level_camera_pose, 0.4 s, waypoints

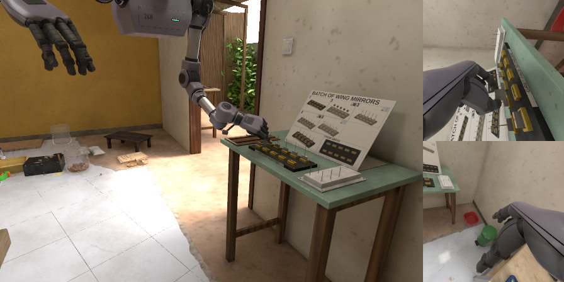R -293 9 523, 7 98 17, 89 1 -46, 96, tips 15 -12 123, 26 105 124, 5 106 125, -16 106 122, -40 102 103. L 248 324 1074, 72 62 30, -52 20 83, 10, tips 14 -29 124, 22 -63 125, 5 -45 63, -12 -42 56, -28 -40 51. Base. Camera 384, 0 30 95, 100 -1 0
R427502381507598517589501454096t500500500i500500500m500500500r500500500l500500500 L562581519572562530448520583010t500500500i500500500m500500500r500500500l500500500 B500500500

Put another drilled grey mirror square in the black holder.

L563585517579553532451522584000t501489497i499511496
